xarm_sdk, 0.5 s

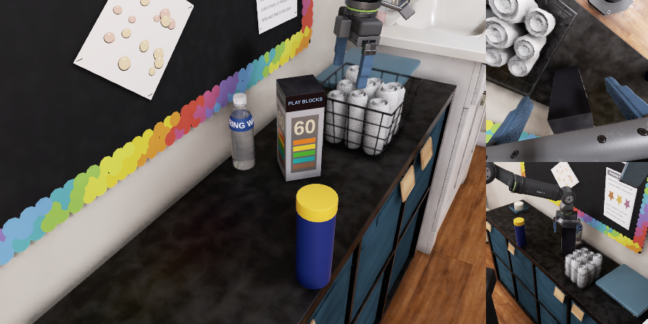R 222 -496 247, 11 0 -99, 4 100 0, 110. Camera 642 316 664, -17 -79 -59, -97 25 -6
arm.set_servo_cartesian([222.2, -495.9, 247.5, 179.8, 6.1, 177.9])
arm.set_gripper_position(850)

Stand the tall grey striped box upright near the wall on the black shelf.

arm.set_servo_cartesian([314.9, -511.1, 254.6, 179.9, 11.8, 175.9])
